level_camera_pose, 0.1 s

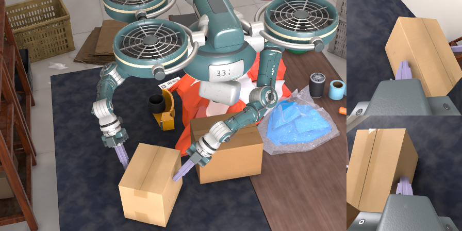R -244 1388 1223, 30 85 -43, -92 38 13, 0. L -70 1391 1169, -67 70 -23, -70 -49 52, 0. Camera 1539, -4 68 73, 100 6 0
R439847556530585457408538513000 L482848542433570477430451552000

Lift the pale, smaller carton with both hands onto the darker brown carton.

R440844555531585456409539512000 L481844543432570477431450552000
